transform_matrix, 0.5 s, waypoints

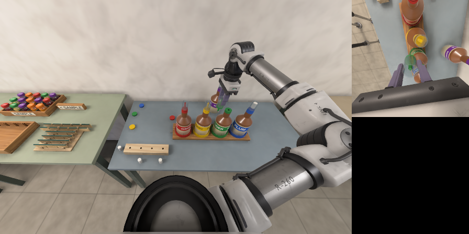R 707 -232 1079, 0 1 -100, 100 5 0, 35. Base. Head 0 48. Camera 249 0 1461, 67 0 -74, 0 -100 0
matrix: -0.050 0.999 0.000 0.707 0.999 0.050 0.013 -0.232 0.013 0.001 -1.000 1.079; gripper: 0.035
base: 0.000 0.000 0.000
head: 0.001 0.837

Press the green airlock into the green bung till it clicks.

matrix: -0.053 0.999 -0.003 0.745 0.999 0.053 0.004 -0.312 0.004 -0.002 -1.000 1.059; gripper: 0.026
head: 0.000 0.835
